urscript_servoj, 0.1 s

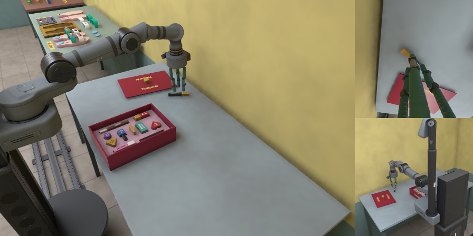R joints -15 13 74 29 -27 88 8, 753 61 54, 7 -1 -100, -51 -86 -3, 39. Torso joints 720. Base. Camera 154 -899 755, 41 66 -63, 85 -52 0
servoj([-0.2683, 0.2246, 1.2866, 0.4988, -0.4639, 1.5298, 0.1346])
rq_move(178)
set_torso([0.720])
set_base([0.000, 0.000, 0.0000])

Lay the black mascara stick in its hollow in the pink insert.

servoj([-0.2754, 0.2344, 1.2875, 0.5072, -0.4587, 1.5175, 0.1325])
